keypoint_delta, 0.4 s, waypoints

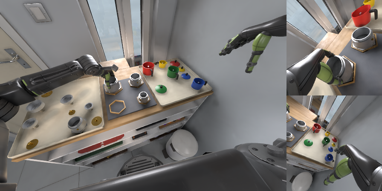R 334 187 321, 0 100 0, -20 0 98, 96, tips 15 -12 123, 21 106 124, 4 106 125, -13 107 122, -28 104 102. L -211 423 463, 1 100 2, -3 2 -100, 82, tips 15 -1 125, 24 -99 126, 6 -97 126, -10 -42 56, -22 -41 51. Base. Camera 500, 0 77 64, 100 0 0

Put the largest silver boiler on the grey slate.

R500500500 L501507500499499515499500486t500489501i499504501m500505500r500500500l500500500 B500500500
